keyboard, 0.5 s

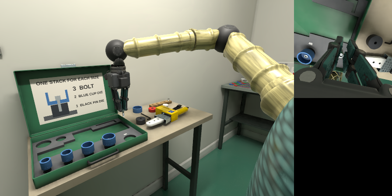R -120 218 634, 0 100 1, 80 0 60, 12. Base. Camera 1142, -1 28 96, 100 2 0

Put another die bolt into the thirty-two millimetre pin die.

> a68 f2 s117 x12
